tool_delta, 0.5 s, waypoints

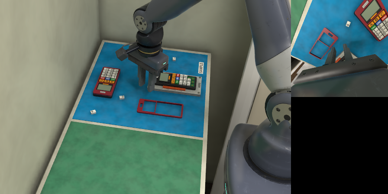R 36 724 873, 0 100 1, -74 0 67, 26. Base. Camera 772, 3 66 75, 100 -5 0

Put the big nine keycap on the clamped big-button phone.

R627548511499500399500 B500500500
